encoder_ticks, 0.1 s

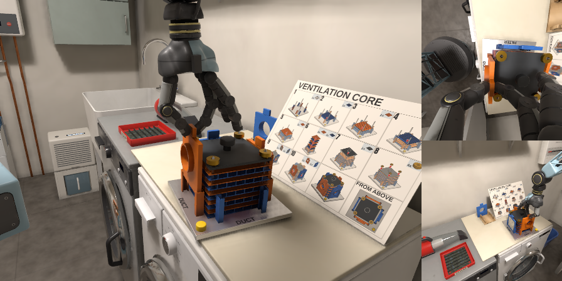R joints 14 6 -2 133 -1 37 13, 498 -122 217, 7 -3 -100, 89 -46 8, 3, tips 0 -14 175, 30 100 175, 0 12 177, -30 95 176. Torso joints 530. Base. Camera 91 -519 402, 71 60 -36, 65 -76 3
2203,2119,2030,3556,2039,2469,2192,3,0,-14,175,30,100,175,0,12,177,-30,95,176,530,0,0,2048

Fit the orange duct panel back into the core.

2203,2122,2030,3557,2039,2464,2192,0,0,6,165,30,99,175,0,-19,160,-30,95,176,530,0,0,2048
